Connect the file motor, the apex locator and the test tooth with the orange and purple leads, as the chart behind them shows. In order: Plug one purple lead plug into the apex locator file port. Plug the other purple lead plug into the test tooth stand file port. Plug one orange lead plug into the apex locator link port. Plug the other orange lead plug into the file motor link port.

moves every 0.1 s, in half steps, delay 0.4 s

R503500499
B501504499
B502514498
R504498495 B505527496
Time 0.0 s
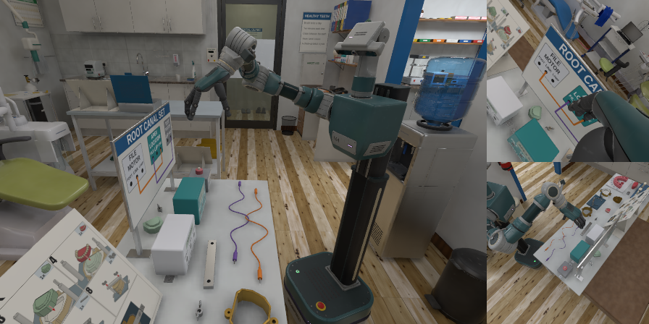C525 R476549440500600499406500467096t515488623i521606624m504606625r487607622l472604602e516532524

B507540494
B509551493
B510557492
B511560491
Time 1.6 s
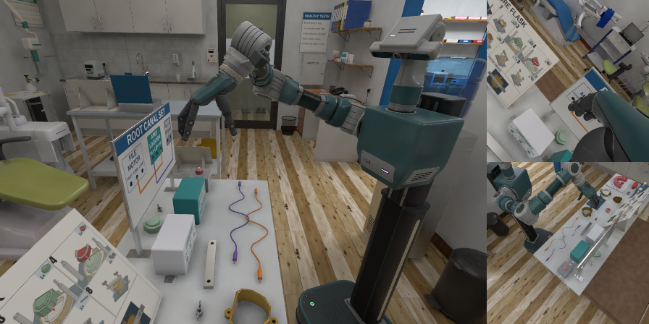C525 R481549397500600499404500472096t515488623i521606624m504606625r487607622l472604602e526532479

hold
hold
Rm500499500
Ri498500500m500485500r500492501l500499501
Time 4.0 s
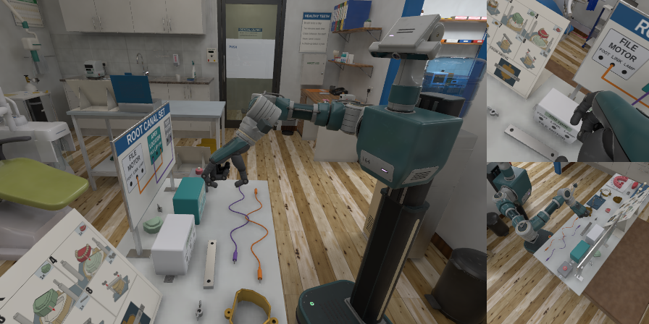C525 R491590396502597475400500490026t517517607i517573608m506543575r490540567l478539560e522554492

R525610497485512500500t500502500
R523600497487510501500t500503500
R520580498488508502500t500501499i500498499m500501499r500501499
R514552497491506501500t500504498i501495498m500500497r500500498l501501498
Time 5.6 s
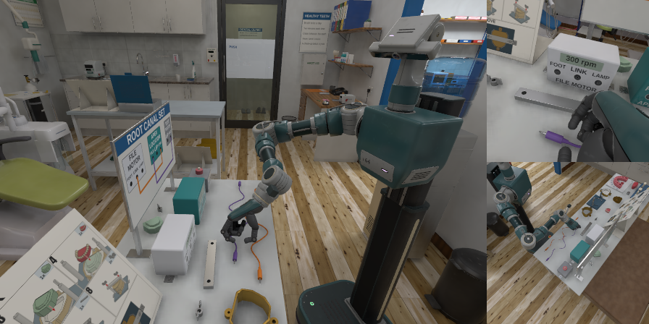C525 R500635395497588453400500507014t517527606i518567608m506544574r490540566l479539560e527586498

R490532478
R490532483499498502500
R496528488
R502524496
R503516499
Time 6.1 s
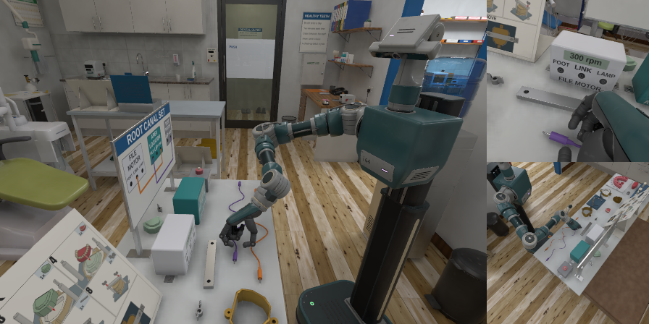C525 R499638392497588453400500507014t517527606i518567608m506544574r490540566l479539560e527587496

R503510499
hold
R503502499
hold
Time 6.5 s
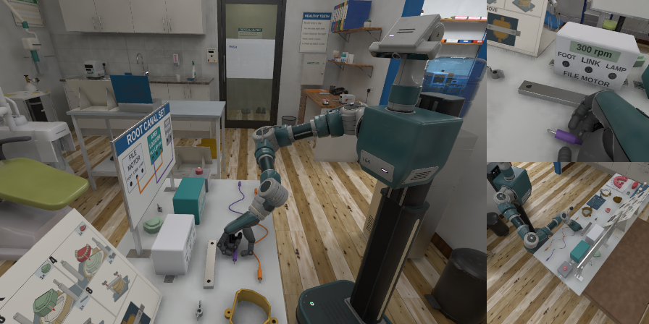C525 R497644390497588453400500506014t517527606i518567608m506544574r490540566l479539560e528590493

Rt501500500
hold
R503504499
R503506499
hold
Rt499500501i499500500
hold
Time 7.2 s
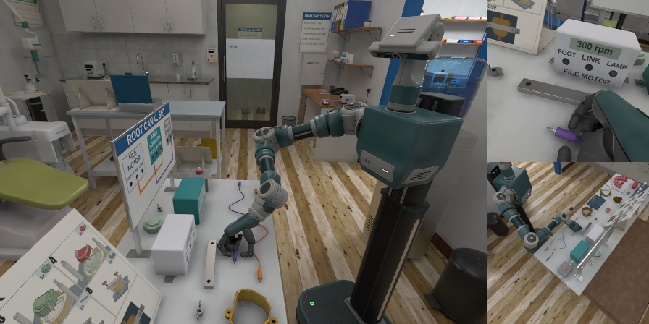C525 R497645390497588453400500506013t518527606i518567608m506544574r490540566l479539560e528591493

hold
hold
Rt499505501i500496501
hold
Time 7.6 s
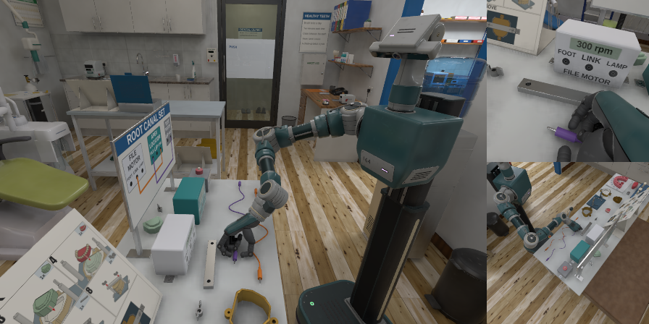C525 R497645390497588453400500506013t518527606i517567607m506543574r490540566l479539560e528591493

Ri501495500
Ri501495500
Ri501495500
Rt499502500i500495500
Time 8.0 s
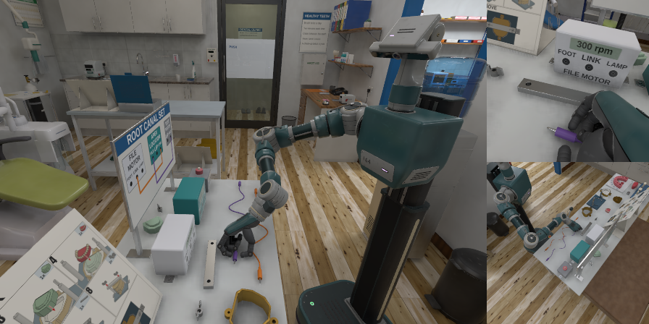C525 R498645390497588453400500506010t518529606i517565608m506544574r490540566l479539560e528591493

Rt499503500i500495500
Rt499503500i500495500
Rt500501499i501498499
R503506499t500506496i501495496m500500497r500500497l500500498
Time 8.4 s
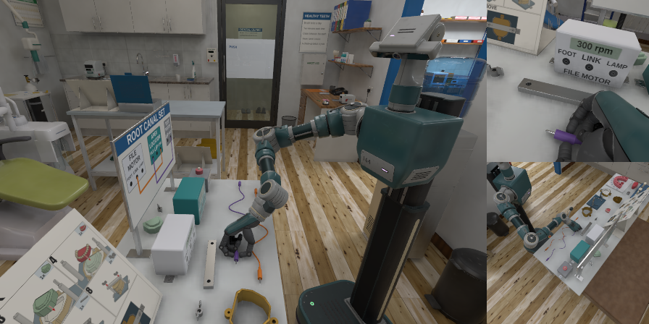C525 R498645390497588453400500506004t518532606i519559608m506543574r490540566l479539560e528591493

Rt501511494i502491494l501500497
Ri502490494m500500497r500500497
R503500499t500511495i502489495m500500497r500500497l501501497
R503494499t500511495m500500497r500500497
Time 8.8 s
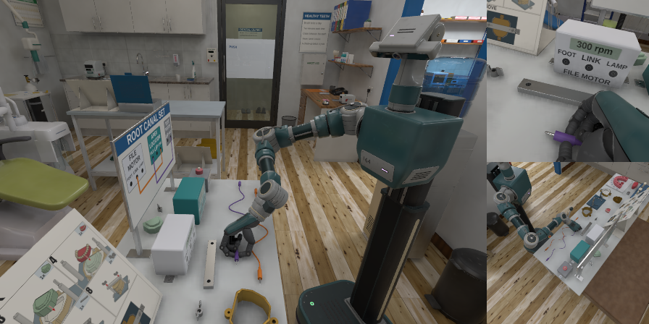C525 R497645390497588453400500506002t518533606i519556608m506543574r490540566l479539560e528591493

R503486499t500512495i500488494m500500497r500500497l500500498
R505476498t501510495i500490494m500500497r500500497l500500498
R504470502500504500500t501507497i498493497m500500497l500500498
R504466506500508500500t502505497i496496498m500500497r500501497l500501498
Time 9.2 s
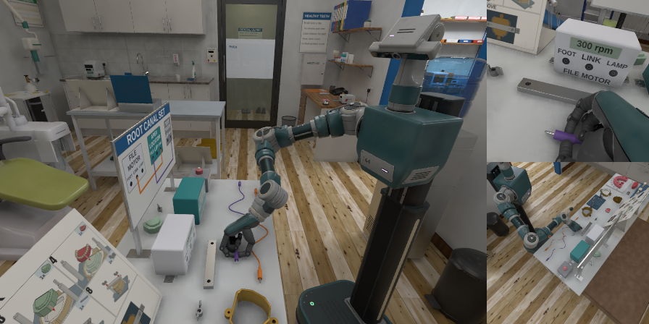C525 R497645390497588453400500506000t519535606i521556607m506544570r490540562l479540556e528591493

R501466513501516498500m500500497l500501498
R495470522500524496500t501505497m500501498
R490474528500532496500t500505497i500494496r499501499l500501499
R489476532500536496500
